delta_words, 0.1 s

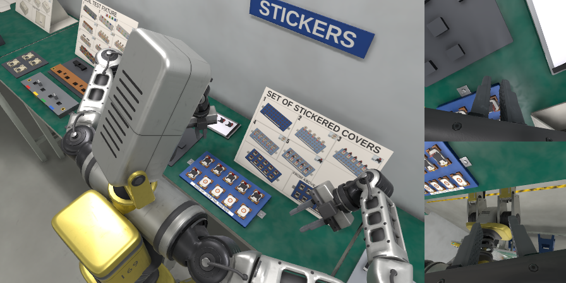R 232 740 354, -66 75 -5, 49 39 -78, 39. L -43 827 735, 1 100 0, 98 -1 21, 14. Base. Camera 899, 0 76 65, 100 0 0

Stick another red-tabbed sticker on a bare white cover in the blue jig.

R right 0 L right 7 away 43 cw 9 B500500500
